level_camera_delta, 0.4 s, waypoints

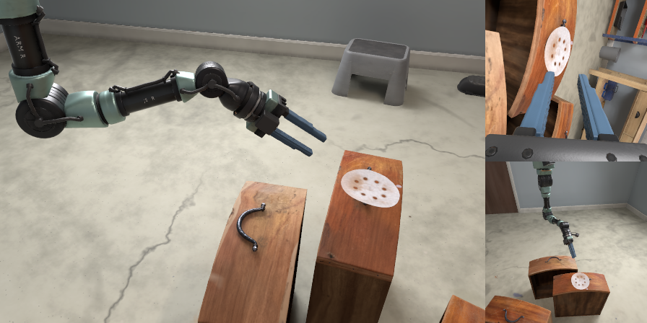R 146 472 714, 83 56 -2, 56 -83 -2, 32. Camera 995, 1 59 81, 100 -1 0

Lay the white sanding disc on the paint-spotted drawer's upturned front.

done
